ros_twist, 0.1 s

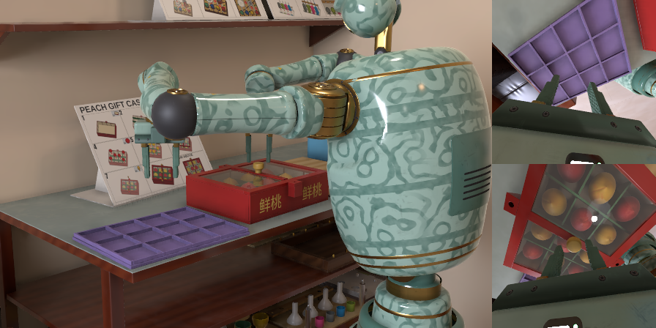R 490 20 128, 0 0 -100, -70 -71 0, 42. L 444 389 157, 0 -1 -100, -70 -72 1, 54. Base. Camera -762 1310 523, 69 -69 -22, -70 -71 0

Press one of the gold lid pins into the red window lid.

right_twist: {linear: {x: -0.009, y: -0.121, z: 0.058}, angular: {x: 0.00, y: 0.00, z: 0.00}}
right_gripper: {position: 0.034}
left_twist: {linear: {x: 0.000, y: 0.000, z: 0.000}, angular: {x: 0.00, y: 0.00, z: 0.00}}
left_gripper: {position: 0.054}
cmd_vel: {linear: {x: 0.000, y: 0.000}, angular: {z: 0.00}}
